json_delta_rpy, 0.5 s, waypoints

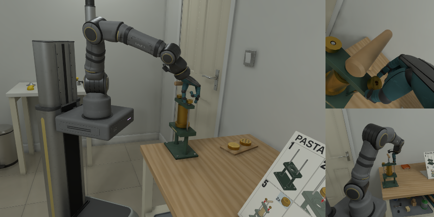R 515 -23 255, 0 0 -100, 82 58 0, 22, tips 16 15 105, 12 63 105, 6 36 62. Base. Camera 651 -938 503, -26 92 -30, 96 28 5

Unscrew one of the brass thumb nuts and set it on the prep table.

{"arm": {"position": {"x": -4.7, "y": -0.3, "z": 1.7}, "rotation": {"roll": 0.4, "pitch": -0.1, "yaw": 0.8}, "grip": 0.16, "thumb": {"thumb_x": -3.2, "thumb_y": 6.4, "thumb_z": 0.0}, "index": {"index_x": 0.0, "index_y": -6.0, "index_z": 0.0}, "middle": {"middle_x": 0.0, "middle_y": 0.0, "middle_z": 0.2}}, "base": {"forward": 0.3, "left": 0.0, "turn_left": 0.0}}
